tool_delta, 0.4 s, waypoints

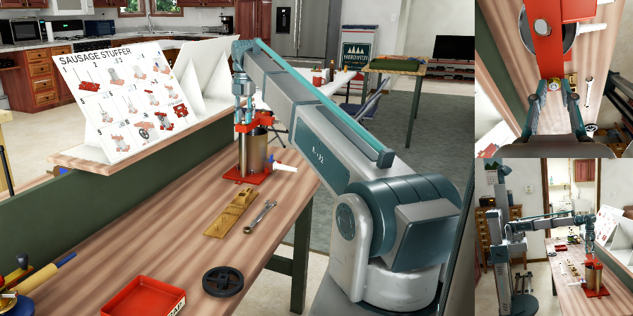R 20 369 1308, 0 100 0, 86 0 -51, 25. Base. Camera 603, 0 37 93, 100 0 0

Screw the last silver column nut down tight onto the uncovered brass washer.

R500500500500500499483
